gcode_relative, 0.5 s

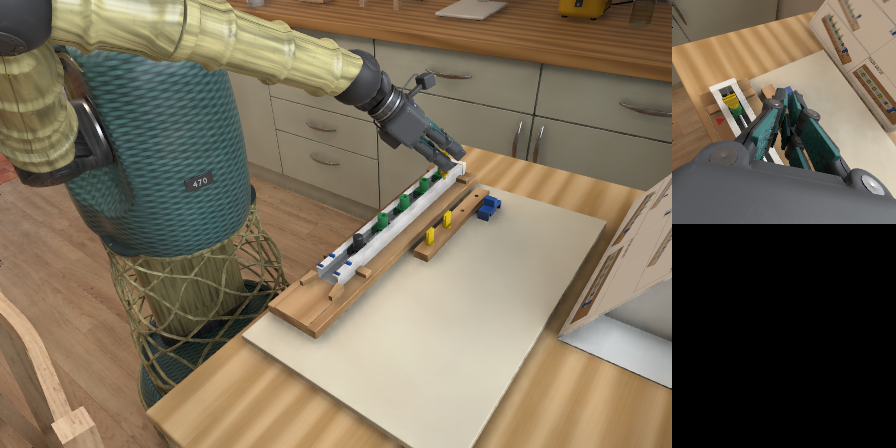R 552 347 140, 36 61 -71, 86 -51 0, 5. Base. Camera 1089 -270 587, -67 45 -59, 60 79 -8

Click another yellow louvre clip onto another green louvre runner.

G91 G1 X-15.6 Y-7.2 Z3.6 A-0.2 B-0.1 C-20.0 S0.0
